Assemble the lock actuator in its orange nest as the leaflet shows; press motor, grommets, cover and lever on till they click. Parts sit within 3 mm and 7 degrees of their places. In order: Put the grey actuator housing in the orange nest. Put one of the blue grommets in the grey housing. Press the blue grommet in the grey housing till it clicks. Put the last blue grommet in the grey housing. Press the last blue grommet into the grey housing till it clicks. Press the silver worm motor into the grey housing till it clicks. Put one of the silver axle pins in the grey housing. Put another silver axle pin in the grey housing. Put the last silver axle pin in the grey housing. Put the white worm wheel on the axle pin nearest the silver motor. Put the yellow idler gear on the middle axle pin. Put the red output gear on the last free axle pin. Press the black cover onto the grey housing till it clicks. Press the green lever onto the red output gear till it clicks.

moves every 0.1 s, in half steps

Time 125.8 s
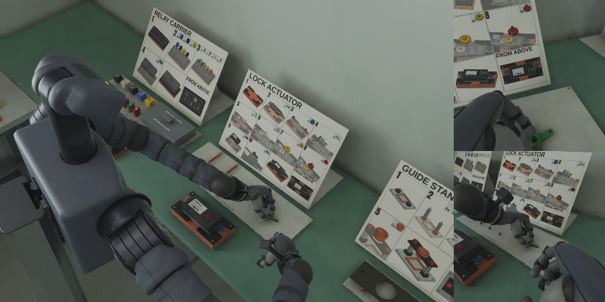C547 R529814442447581526544500590015t517526606i517568608m506543574r490540566l478539559e516752338 L537840494535589470436500423006t515469625i516440626m506456574r490460566l479461560e435784528

Lt499500500i501504500
Lt500495498i501507497m500500499r500500499
Lt501489497i502511496m500500497r500500497l500500497
Lt501487496i501511496
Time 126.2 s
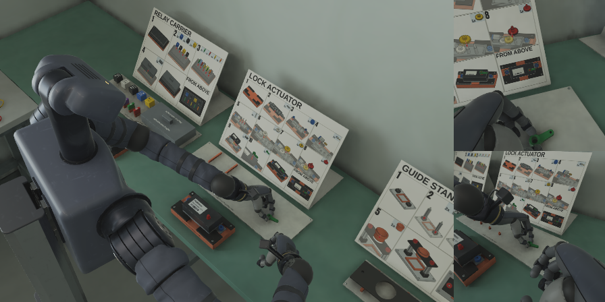C547 R529814442447581526544500590015t517526606i517568608m506543574r490540566l478539559e516752338 L537840494535589470436499423005t515469624i516442626m506456572r491460564l479461558e435784528

Lt501491498i501506498m500500497r500500497
Lt500494498i500505498m500500497r500500497l501499498
Lm500500497l501499498
Lm500500497r500500497l500500498
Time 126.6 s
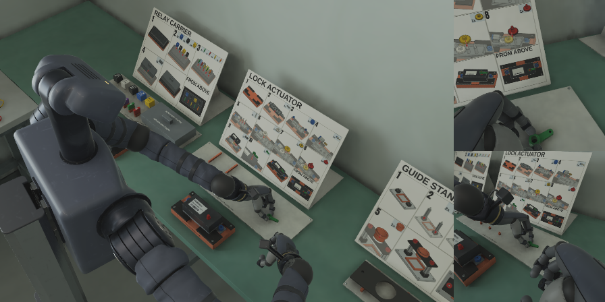C547 R529814442447581526544500590015t517526606i517568608m506543574r490540566l478539559e516752338 L537840494535589470436499423005t515469624i516442626m506456569r491460561l479460555e435784528

Lt501494499m500500497r499499498l500500498
hold
hold
hold
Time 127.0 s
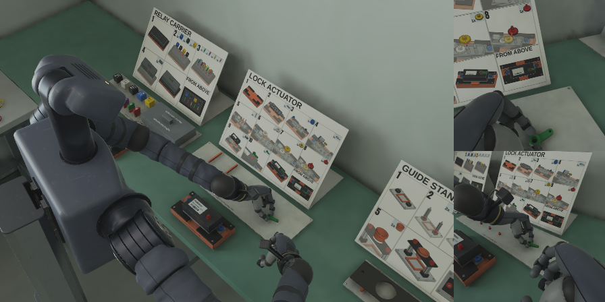C547 R529814442447581526544500590015t517526606i517568608m506543574r490540566l478539559e516752338 L537840494535589470436499423005t516469624i516442626m506456567r490459559l479460554e435784528

hold
L500496500
L500494500
L499490501
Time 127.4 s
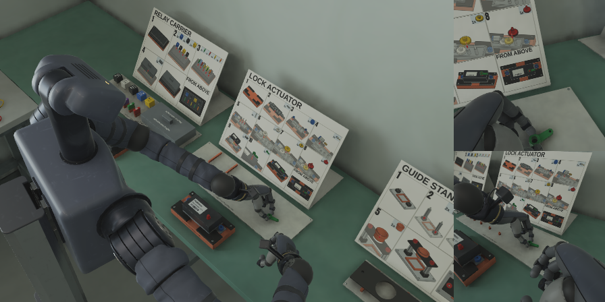C547 R529814442447581526544500590015t517526606i517568608m506543574r490540566l478539559e516752338 L537839494535589470436500423005t516469624i516442626m506456566r490459559l479460554e435784528

L499488501
L500488500
L500488500
L500492500
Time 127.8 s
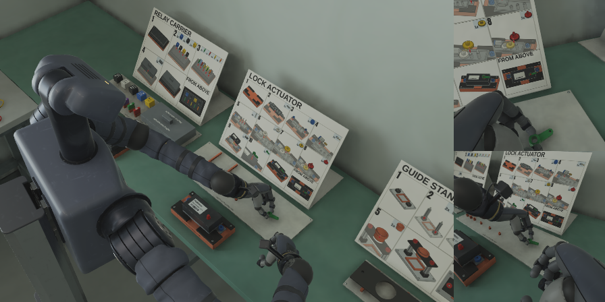C547 R529814442447581526544500590015t517526606i517568608m506543574r490540566l478539559e516752338 L537836494535589470436500423005t516469624i516442626m506456566r490459559l479460554e435783529

hold
hold
L496480499
L484462496
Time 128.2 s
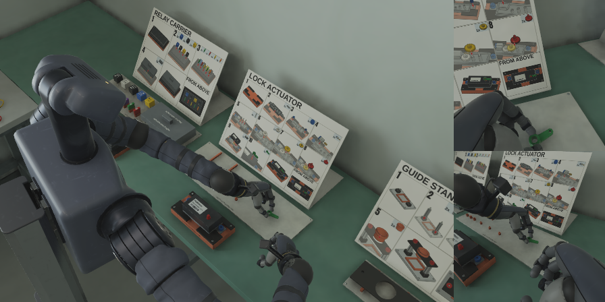C547 R529814442447581526544500590015t517526606i517568608m506543574r490540566l478539559e516752338 L537835494535589470436499423005t516469624i516442626m506456566r490459559l479460554e434783530

L460456493500506500500e474488533
L435462488500514500500t501493498r500499499l500499500e456488544
L420468486499516499500e445490544
L415474483497516500500t500491498i501507498m500500499r500499499l500499499e440492540
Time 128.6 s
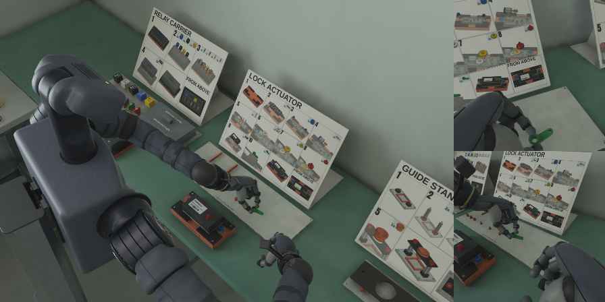C547 R529814442447581526544500590015t517526606i517568608m506543574r490540566l478539559e516752338 L522825491533588467429500429005t516469624i516441626m506456566r490459559l478459553e426781537

L415476483497518500500t500491497i501509497m500500498r500499498e442488539
L417478483499518501500t501490497i502510497m500500497l500500498e442486536
L417478483499518501500t501489497i502512496r500499498e442484533
L416478481497518500500t501488496i502513495m500499498e442482530
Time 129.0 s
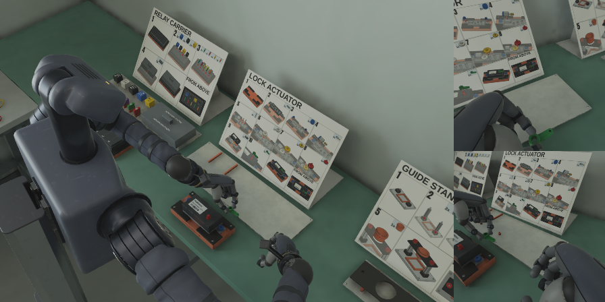C547 R529814442447581526544500590015t517526606i517568608m506543574r490540566l478539559e516752338 L504820487528588462421499439004t516468624i516442626m506456564r490458557l478459551e413778545

L417480483499516499500e441482527
L423486485500514500500
L447506489499510501500t501487496i502512496
L474522495
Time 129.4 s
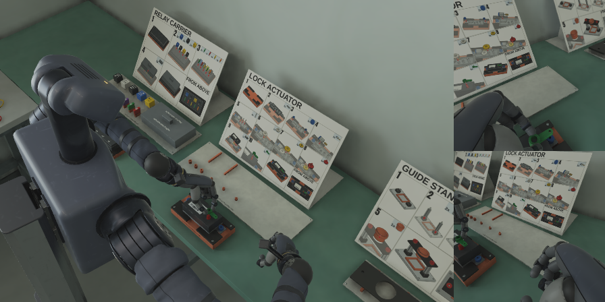C547 R529814442447581526544500590015t517526606i517568608m506543574r490540566l478539559e516752338 L490819484525588459416499446005t516468624i516442625m506455563r490457556l478459551e402775549

L491518497t501489497i502510497
Lt501493498i501506498
Lt501494499i501505499m500501501r500500501
Lm500501502l501500501
